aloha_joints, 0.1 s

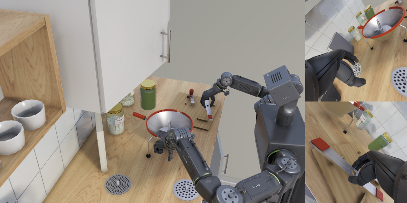R joints -49 53 61 116 81 -69 -15, 331 -513 81, 0 0 -100, 99 13 0, 21, tips 13 18 105, 20 52 106, 5 52 106, -8 33 50, -18 33 45. L joints 97 45 -79 104 89 -68 16, 533 97 242, 1 0 -100, -71 71 0, 50, tips 13 -8 105, 20 -70 105, 5 -71 105, -9 -34 56, -18 -33 50. Torso joints 867. Base. Camera 458 1158 1268, 10 -81 -58, -99 -12 0
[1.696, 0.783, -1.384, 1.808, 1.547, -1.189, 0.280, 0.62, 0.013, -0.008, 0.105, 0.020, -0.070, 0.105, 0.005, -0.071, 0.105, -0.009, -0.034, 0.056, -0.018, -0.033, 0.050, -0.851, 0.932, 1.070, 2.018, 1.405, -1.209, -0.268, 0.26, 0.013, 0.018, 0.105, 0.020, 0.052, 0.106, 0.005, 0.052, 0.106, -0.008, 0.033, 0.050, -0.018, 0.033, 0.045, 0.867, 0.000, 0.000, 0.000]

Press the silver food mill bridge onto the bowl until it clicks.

[1.696, 0.783, -1.384, 1.808, 1.547, -1.189, 0.280, 0.62, 0.013, -0.007, 0.104, 0.020, -0.070, 0.105, 0.005, -0.071, 0.105, -0.009, -0.034, 0.056, -0.018, -0.033, 0.050, -0.852, 0.934, 1.075, 2.021, 1.408, -1.215, -0.264, 0.08, 0.014, 0.031, 0.102, 0.019, 0.046, 0.104, 0.005, 0.045, 0.104, -0.008, 0.034, 0.048, -0.018, 0.034, 0.044, 0.867, 0.000, 0.000, 0.000]
